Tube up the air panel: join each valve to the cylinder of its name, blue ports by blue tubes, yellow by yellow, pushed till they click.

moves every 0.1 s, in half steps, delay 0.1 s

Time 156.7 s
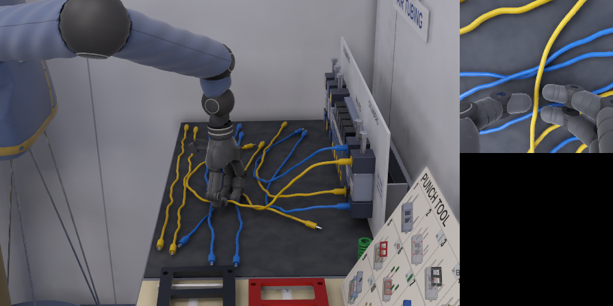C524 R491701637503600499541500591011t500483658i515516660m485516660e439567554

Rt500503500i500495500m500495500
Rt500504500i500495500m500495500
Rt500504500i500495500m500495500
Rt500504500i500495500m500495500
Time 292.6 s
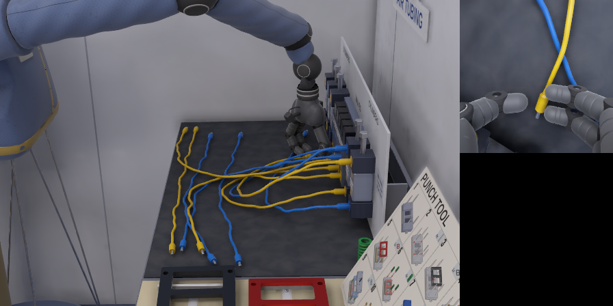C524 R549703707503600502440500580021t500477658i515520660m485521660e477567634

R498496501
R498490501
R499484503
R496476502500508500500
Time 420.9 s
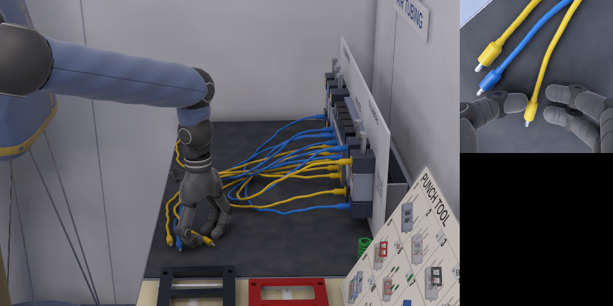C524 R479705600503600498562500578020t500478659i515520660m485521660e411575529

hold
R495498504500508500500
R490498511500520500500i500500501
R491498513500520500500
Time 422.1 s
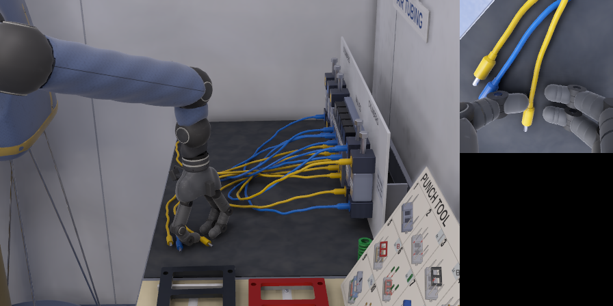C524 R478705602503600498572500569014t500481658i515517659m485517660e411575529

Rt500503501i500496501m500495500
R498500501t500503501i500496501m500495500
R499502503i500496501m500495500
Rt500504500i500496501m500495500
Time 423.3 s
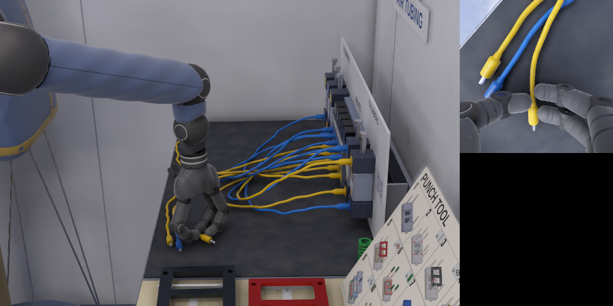C524 R477702601503600498572500569004t500482659i515506661m485513661e409574529

R497458503t500507497i500497497m500495498
R499466503t500505498i500497498m500497499
R499482503
hold
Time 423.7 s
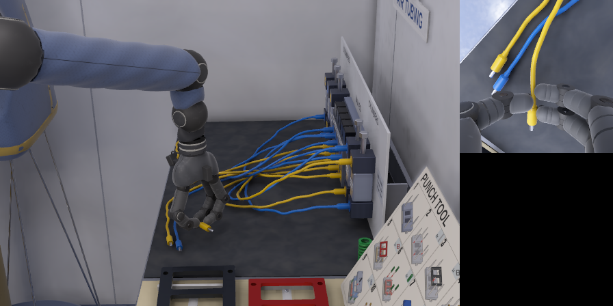C524 R477695601503600498572499569002t500484659i515507660m485511660e407572528

hold
R486484509m500497499
R475470518e494488501
R473458537e500476504
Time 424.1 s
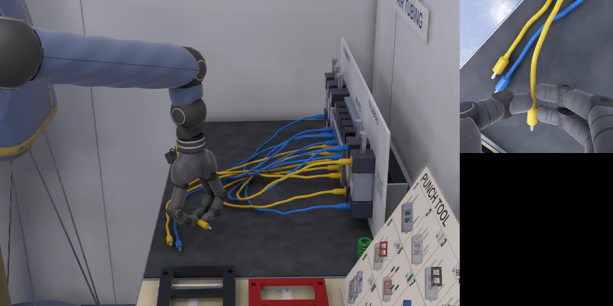C524 R476693602503600498572500569002t500484659i515507660m485511660e407571528

R476450557
R488450578500498500500
R501454597501494502500
R513462604501490502500t500505497i500496498m500497498e572462561
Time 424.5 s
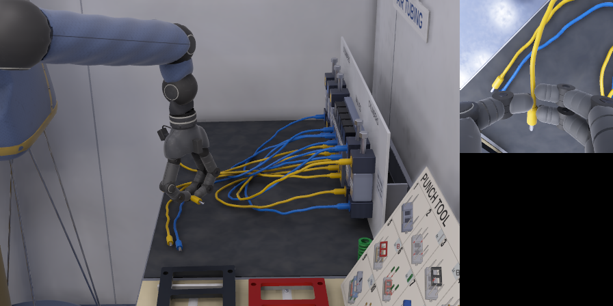C524 R472683616503600498571499570002t500484659i515507660m485511660e411565532

R522470604501484502500m500496498e577464570
R528474604500482500500t500506497i500495498e575470571
R532480602500480500500e573480572
R535482603500478500500e570482575
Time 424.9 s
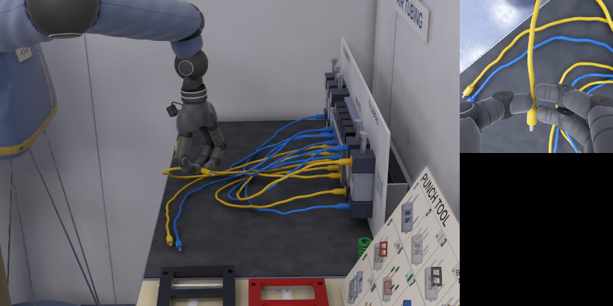C524 R478678638503600497563500578001t500485659i515507660m485511660e428556547

R539486603502478499500e565482578
R543488601502476499500
R544490601502476499500
R545494598500476500500
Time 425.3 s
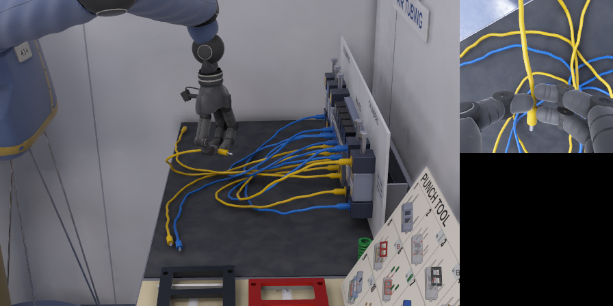C524 R488675663503600498546500589001t500485659i515506660m485511660e448551571

R547494597500476500500e555498585
R550496598501476497500e549494587
R550500598501476497500e546502585
R551502595502476499500e542506586
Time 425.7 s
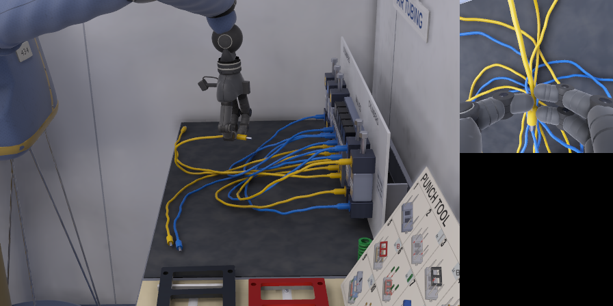C524 R500675684503600498529501596001t500485659i515506660m485511660e460550591

R554504594502476499500e539506588
R556504593501478497500
R558506592501480497500
R559508589501482497500
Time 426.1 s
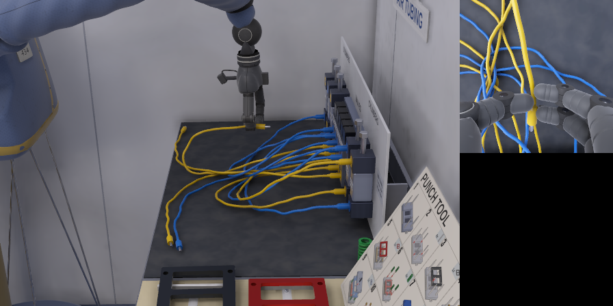C524 R512677704503600499512500599001t500485659i515506660m485511660e468551612

R561512589501482497500e528516595
R564514585501486497500e526518598
R566518582501492497500e523528597
R569524578
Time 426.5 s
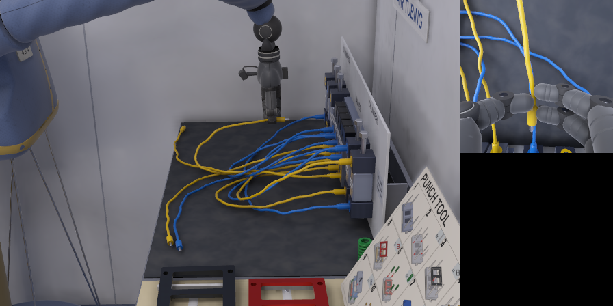C524 R525680720503600500502500600001t500485659i515506660m485511660e472553628

R571528573
R564528558
R557528542
R548526526m500495498
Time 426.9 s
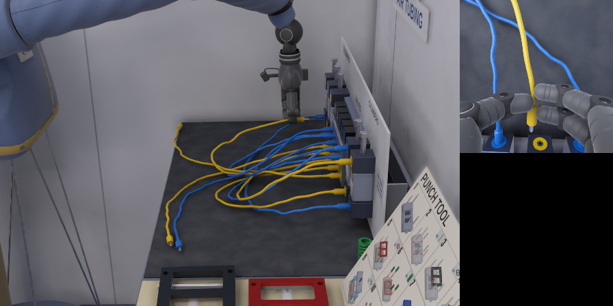C524 R540686735503600500501500600001t500485659i515506660m485511660e476562648

R536524516
R526518508m500496498e504520531
R517512503t500504498
R507504501499500498500t500503499i500497499m500498499
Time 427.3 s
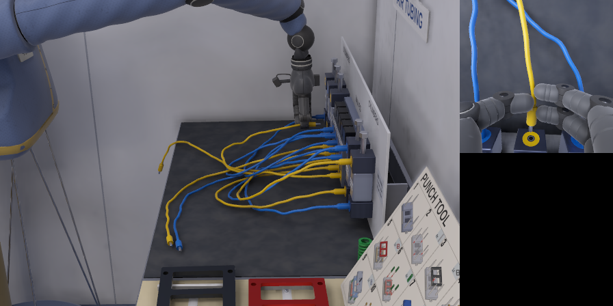C524 R548692738504600500502500600001t500485659i515506660m485511660e477567658

hold
hold
hold
hold
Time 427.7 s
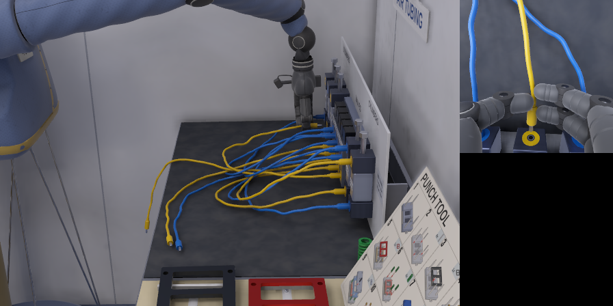C524 R548692738504600500501500600001t500485659i515506661m485511661e478568658

hold
hold
hold
hold
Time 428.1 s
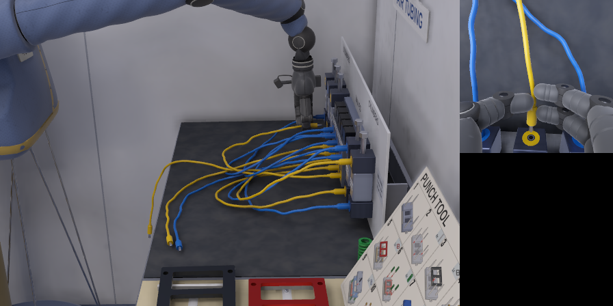C524 R549692738504600500501500600001t500485659i515506661m485511661e478568658

hold
hold
hold
hold
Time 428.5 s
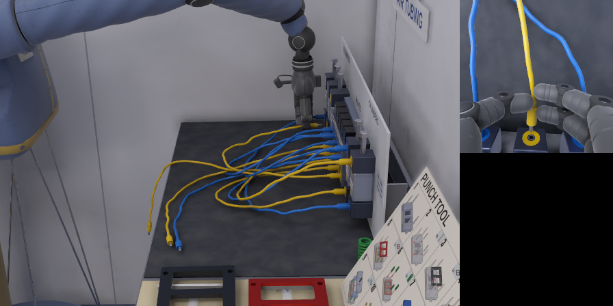C524 R549692738504600500501500600001t500485659i515506661m485511661e478568658

hold
hold
hold
hold
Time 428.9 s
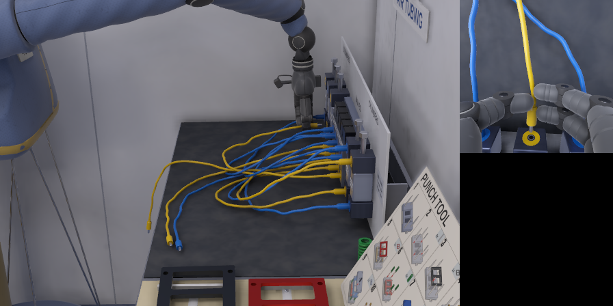C524 R549692738504600500502500600001t500485659i515506661m485511661e478568658

hold
hold
hold
hold
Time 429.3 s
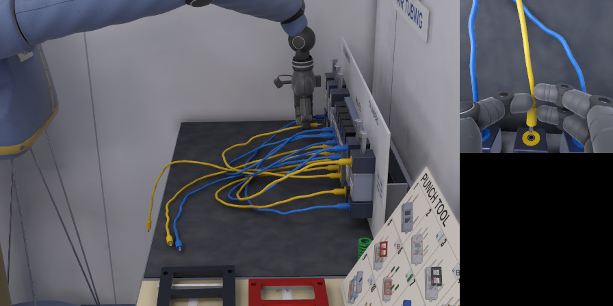C524 R549692738504600500502500600001t500485659i515506661m485511661e478568658

hold
hold
R503494501501500502500
R508490503500498504500
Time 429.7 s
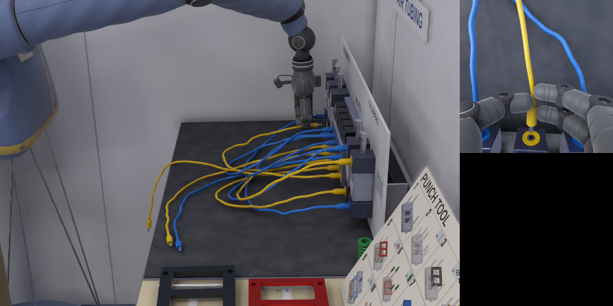C524 R549692738504600500501500600001t500485659i515506661m485511661e478568658

R510492502
R507496501
R504500500
R503502501
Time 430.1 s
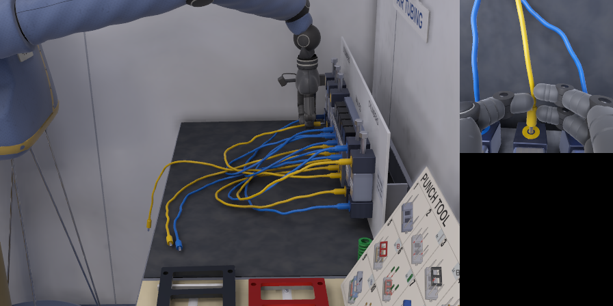C524 R551691738502600500501500600001t500485659i515506661m485511661e477568661

R505504502
R505502502
R505498502
hold
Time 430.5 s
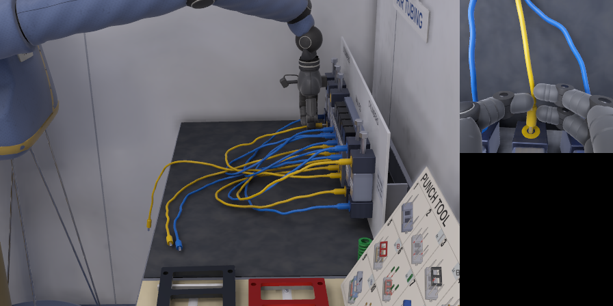C524 R552692738502600500501500600001t500485659i515506661m485511661e478569662

R503494501t500504497m500497498
Rt500505497i500497498m500496498
Ri500496498
Rt500506497
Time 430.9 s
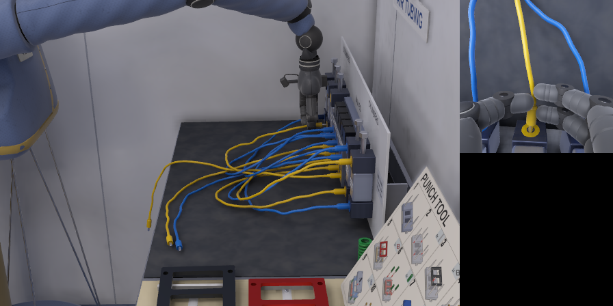C524 R552692738502600500501500600000t500485659i515506660m485511660e478569662

Ri500496498m500495498
hold
R496498500
R489498501t500506496
R480498500
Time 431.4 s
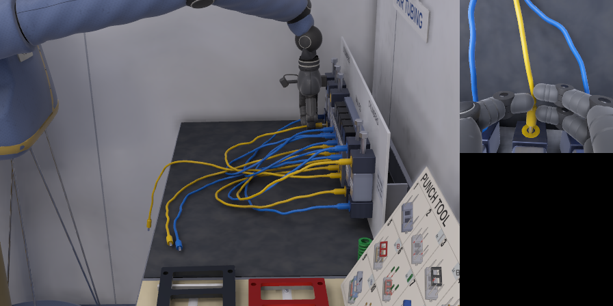C524 R552692738502600500501500600000t500485659i515505660m485510661e478569662

R478498501t500505497m500497498
R486496502t500504498i500498499
hold
R496498502
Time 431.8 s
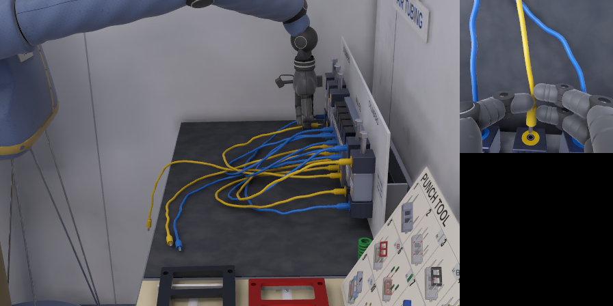C524 R549692738502600500501500600000t500485660i515506660m485510660e478568659

Rm500497499
hold
hold
Ri500497499
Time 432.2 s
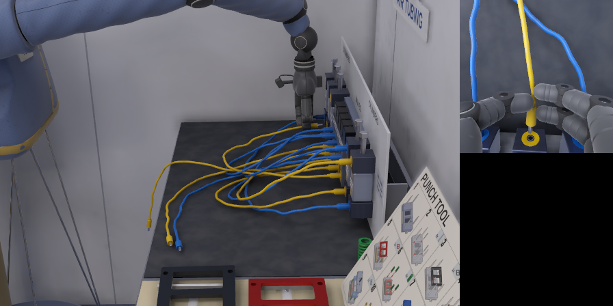C524 R549692738502600500501500600000t500485660i515506660m485510661e478569659

R501496502
R505496502501496502500
R508494503499494503500
R508496503
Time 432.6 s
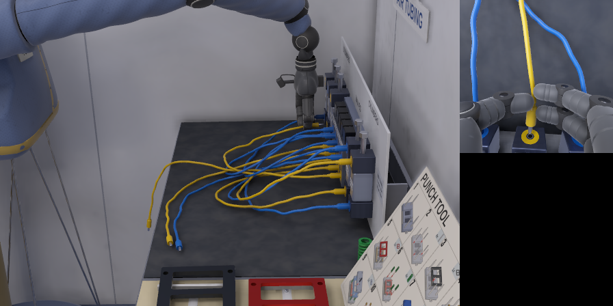C524 R550692738501600500499500600000t500485660i515506661m485510661e478569660

R505498502
R504500500
R504502500
R503504503
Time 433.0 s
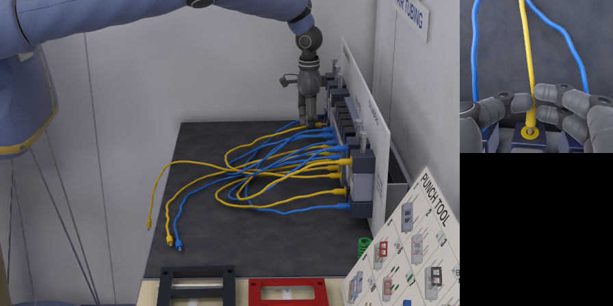C524 R552692738501600500498500600000t500485660i515506661m485510661e478569662

R503502503
R504494500
R506490499i500497498m500497498
R504490500t500505497i500496498
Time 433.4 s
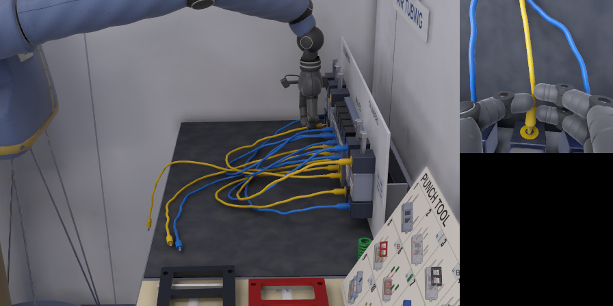C524 R552692738501600500498500600000t500486660i515506661m485510661e478570663

R504494500
hold
hold
R498498501
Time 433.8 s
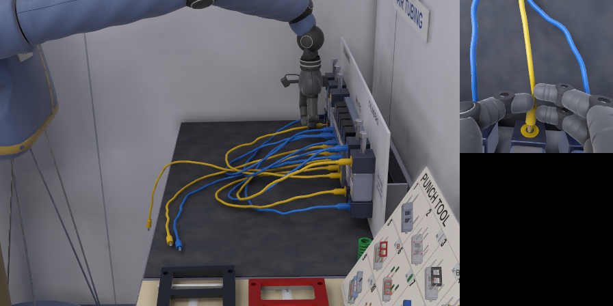C524 R552692738501600500498500600000t500486659i515506661m485510660e478570663

R489502501
R483502501
R478500501
R486496502t500504498i500497498
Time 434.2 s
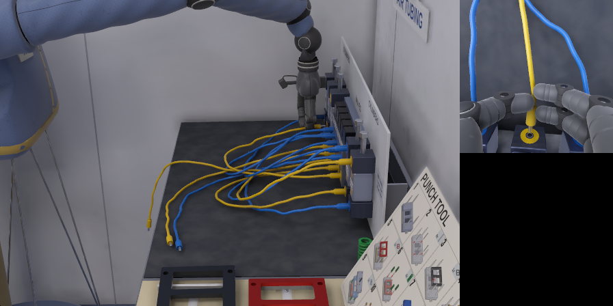C524 R550693738501600500498500600000t500486659i515505661m485510660e478570661

hold
hold
R496498502
hold
R503494501500498500500
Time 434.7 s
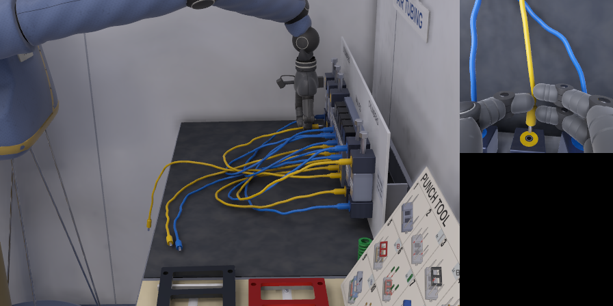C524 R549693738501600500498500600000t500486660i515505661m485510660e478569660

R508490503
R506492504
R505496502
R504500500
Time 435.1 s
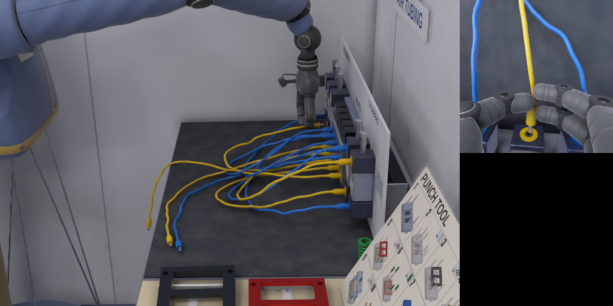C524 R550692738501600500497500600000t500486660i515505660m485510660e478569662

R504502500
R503504503
R503502503
R504496500
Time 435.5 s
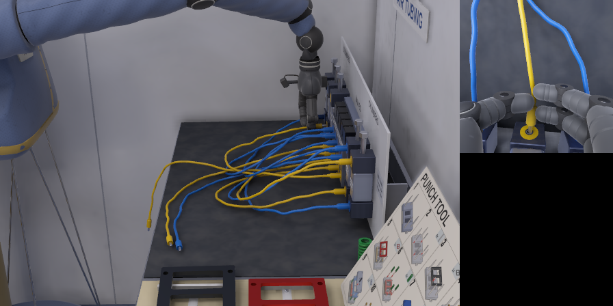C524 R552693738501600500497500600000t500486660i515505660m485510660e478570663

R504492498
R502492499
hold
Rm500497499
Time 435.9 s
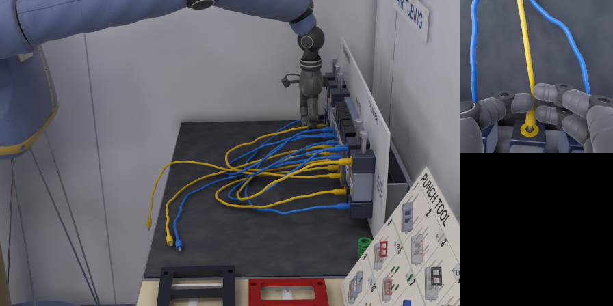C524 R553692738501600500497500600000t500486660i515505660m485509660e478570663

Rt500505497
Ri500496498
R506496499t500506496m500496498
R512494497
